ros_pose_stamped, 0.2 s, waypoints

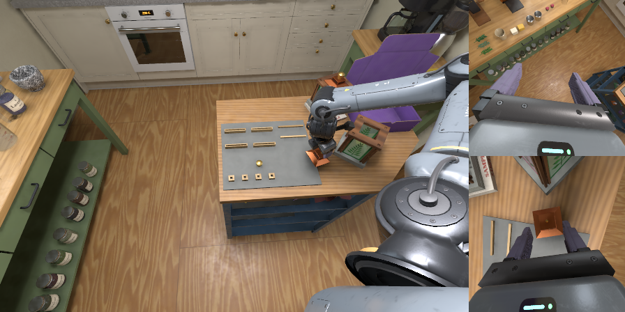R 192 -629 102, -17 -37 -91, -85 52 -5, 60. L 430 400 488, 64 -4 -77, -8 -100 -2, 94. Base. Head -54 59. Camera 200 -55 804, 30 -42 -86, -81 -59 0
right_pose: {position: {x: 0.1916, y: -0.6293, z: 0.1023}, orientation: {x: 0.474, y: -0.855, z: 0.125, w: 0.168}}
right_gripper: {position: 0.0600}
left_pose: {position: {x: 0.4297, y: 0.3997, z: 0.4882}, orientation: {x: 0.939, y: -0.041, z: 0.341, w: 0.004}}
left_gripper: {position: 0.0940}
base: {forward: 0.0000, left: 0.0000, turn_left: 0.000}
head: {pan: -0.941, tilt: 1.029}

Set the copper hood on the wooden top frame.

right_pose: {position: {x: 0.1927, y: -0.6298, z: 0.0984}, orientation: {x: 0.475, y: -0.855, z: 0.125, w: 0.166}}
left_pose: {position: {x: 0.4293, y: 0.3995, z: 0.4878}, orientation: {x: 0.939, y: -0.041, z: 0.341, w: 0.004}}
